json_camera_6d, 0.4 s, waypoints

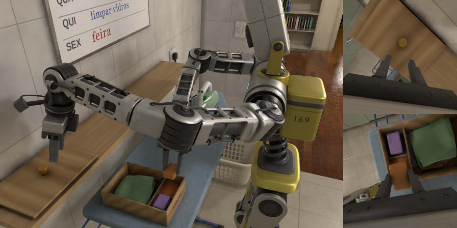R 2 190 978, -11 97 20, -92 -17 34, 39. L -299 97 739, -23 86 45, -7 -48 87, 43. Base. Camera 1653, -2 -87 -50
{"right": {"position": [0.002, 0.190, 0.978], "rotation": [-0.368, 0.151, -0.917, -0.923, -0.174, 0.342], "gripper": 0.039}, "left": {"position": [-0.299, 0.097, 0.739], "rotation": [-0.970, -0.172, -0.172, -0.070, -0.480, 0.875], "gripper": 0.043}, "base": [0.000, 0.000, 0.000]}

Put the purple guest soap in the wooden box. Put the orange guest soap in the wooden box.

{"right": {"position": [-0.002, 0.215, 0.977], "rotation": [-0.368, 0.147, -0.918, -0.923, -0.176, 0.342], "gripper": 0.035}, "left": {"position": [-0.327, 0.107, 0.740], "rotation": [-0.961, -0.142, -0.238, -0.141, -0.488, 0.861], "gripper": 0.043}, "base": [0.000, 0.000, 0.000]}
